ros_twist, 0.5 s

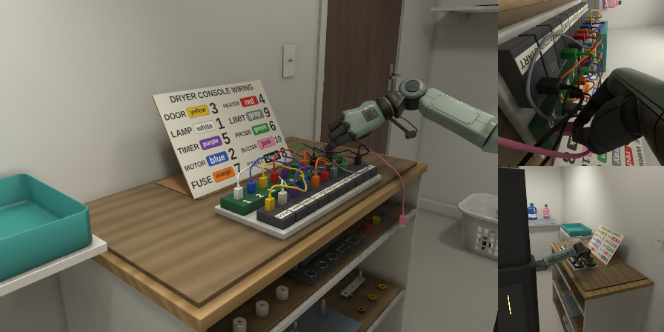R 185 -588 944, 6 -76 -64, 99 -1 11, 0, tips 16 50 148, 22 66 151, 8 54 76, -14 52 68. Base. Camera 1205 -25 1267, -72 -62 -32, -65 76 0

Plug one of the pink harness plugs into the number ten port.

twist: {linear: {x: -0.008, y: 0.000, z: -0.011}, angular: {x: 0.01, y: -0.08, z: 0.00}}
gripper: {position: 0.000}
thumb: {thumb_x: 0.000, thumb_y: 0.000, thumb_z: 0.000}
index: {index_x: 0.000, index_y: 0.000, index_z: 0.000}
middle: {middle_x: 0.000, middle_y: 0.000, middle_z: 0.000}
ring: {ring_x: 0.000, ring_y: 0.000, ring_z: 0.000}
cmd_vel: {linear: {x: 0.000, y: 0.000}, angular: {z: 0.000}}
